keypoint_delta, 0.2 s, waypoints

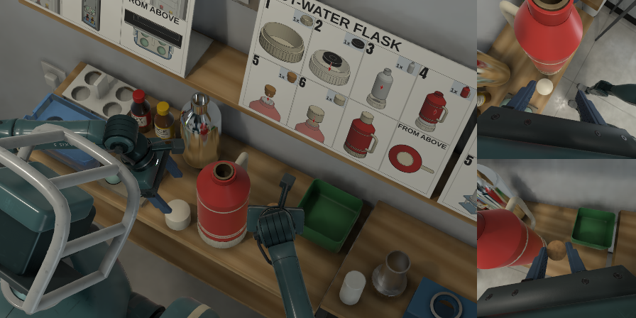R 115 1481 772, 4 80 60, 100 -2 -5, 35. L -104 1478 817, 42 90 -9, -22 0 -98, 78. Base. Camera 1665, 2 85 52, 100 -3 0

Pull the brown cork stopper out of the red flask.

R513552491513500501493500500 L514472502470506494498505486
